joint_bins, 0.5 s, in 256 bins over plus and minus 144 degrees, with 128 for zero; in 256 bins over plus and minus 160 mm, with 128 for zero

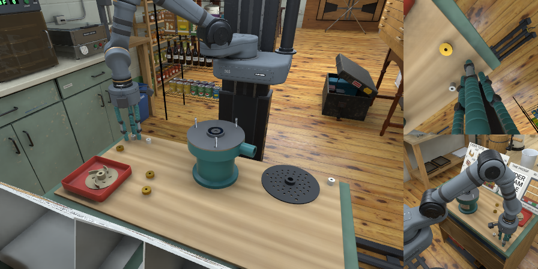R joints 24 20 47 114 -5 22 -50, 451 -303 850, 0 0 -100, 0 -100 0, 38. Torso joints 806. Base. Camera 1078 255 1334, -78 -34 -52, -38 92 -2

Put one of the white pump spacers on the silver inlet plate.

128 128 129 128 128 127 128 57 128 128 128 128
